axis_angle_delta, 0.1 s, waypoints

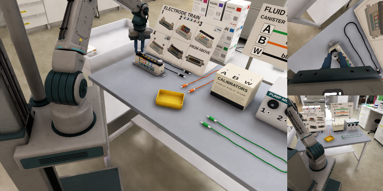R 414 454 86, 0 1 -100, 100 4 0, 24. Base. Camera 162 -617 637, 20 75 -62, 97 -23 4

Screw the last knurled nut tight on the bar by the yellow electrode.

position: -0.2 -0.1 0.0; rotation: 0.00 0.00 -1.00 53.5; gripper: 0.0
base: 0.0 0.0 0.0
